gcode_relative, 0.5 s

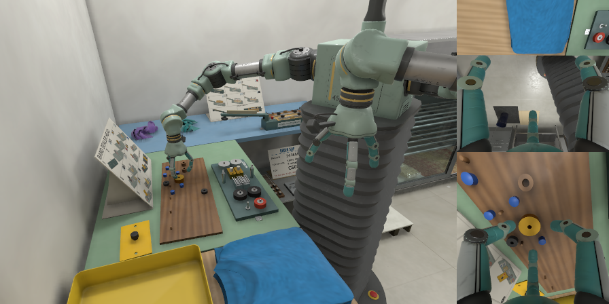R 409 -583 64, 0 1 -100, -3 100 1, 66, tips 0 -41 147, 35 21 147, -36 21 146. L 436 122 360, 0 0 -100, 0 -100 0, 142, tips 0 82 147, 71 -41 147, -71 -41 147. Base. Camera 971 299 674, -63 -63 -46, -69 72 -4

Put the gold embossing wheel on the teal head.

T1 G91 G1 X0.9 Y-0.5 Z-11.5 A0.0 B0.0 C-0.6 S66.7
T2 G91 G1 X0.3 Y-0.1 Z-0.1
